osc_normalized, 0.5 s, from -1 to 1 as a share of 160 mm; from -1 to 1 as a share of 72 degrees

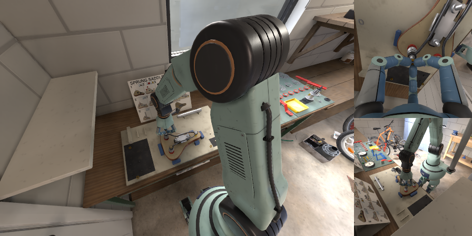R 412 104 128, -1 0 -100, -99 16 1, 7, tips 0 -12 133, 9 5 132, -10 6 133. Base. Head -22 51. Camera 43 182 709, 59 -23 -77, -37 -93 0

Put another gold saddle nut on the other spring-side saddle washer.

[0.000, 0.001, -0.079, 0.000, 0.000, 0.000, 1.00, 0.000, 0.000, 0.000, 0.000, 0.000, 0.000, 0.000, 0.000, 0.000, 0.000, 0.000, 0.000, 0.000, 0.000]
